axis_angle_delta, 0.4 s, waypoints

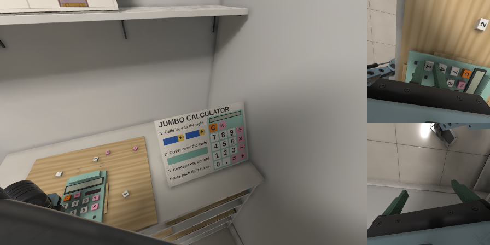R 40 -338 445, 1 0 -100, 62 79 0, 110. L 166 466 845, -6 12 -99, 87 49 1, 24. Base. Head 12 41. Camera 112 18 1439, 74 16 -66, 21 -98 0

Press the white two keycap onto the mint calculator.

right position: 0.0 0.0 0.0
left position: 0.1 0.4 1.6; rotation: 0.00 -0.01 -1.00 7.6; gripper: 3.7
base: 0.0 0.0 0.0
